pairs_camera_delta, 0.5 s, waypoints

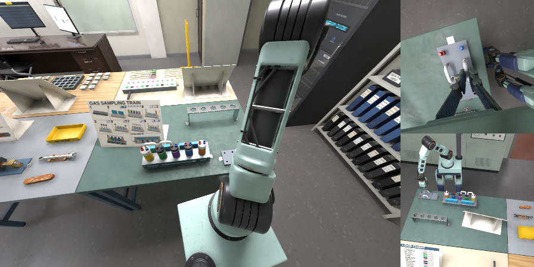R 275 119 765, 0 62 79, 13 78 -61, 9. Base. Head -16 52. Camera 753, 0 -62 -79

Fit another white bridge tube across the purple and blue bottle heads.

position x=-52 y=-56 z=-69 rotation rx=-0.1 ry=+0.0 rz=+0.0 grip=-9 | base forward=+0 left=+0 turn_left=+0.0 | head pan=+0.0 tilt=-0.1
